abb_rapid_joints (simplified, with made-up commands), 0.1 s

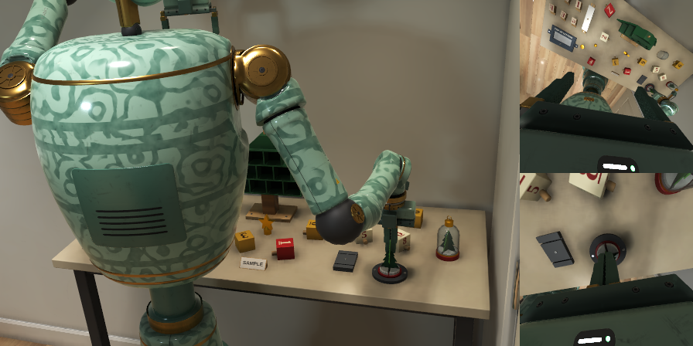R joints -24 21 35 105 69 -113 27, 184 -506 869, 1 0 -100, -26 -97 -1, 1. L joints 128 1 -99 73 164 -114 108, 410 -42 1358, 0 0 -100, 0 -100 0, 110. Torso joints 473. Base. Camera -1073 -317 1633, 91 8 -40, 5 -99 -8
T_ROB_R: MoveAbsJ [-24.5,21.2,35.2,105.3,68.9,-112.7,26.6], v10, fine, tool0;
T_ROB_R: g_MoveTo 1.4;
T_ROB_L: MoveAbsJ [127.8,1.2,-98.9,73.2,164.1,-114.4,108.2], v10, fine, tool0;
T_ROB_L: g_MoveTo 110.0;
Set_torso [473.2];
Set_base [0.0,0.0,0.0];

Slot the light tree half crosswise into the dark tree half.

T_ROB_R: MoveAbsJ [-24.2,20.9,34.8,104.2,67.7,-111.2,25.5], v50, fine, tool0;
T_ROB_R: g_MoveTo 0.4;
Set_base [0.1,-0.1,0.0];
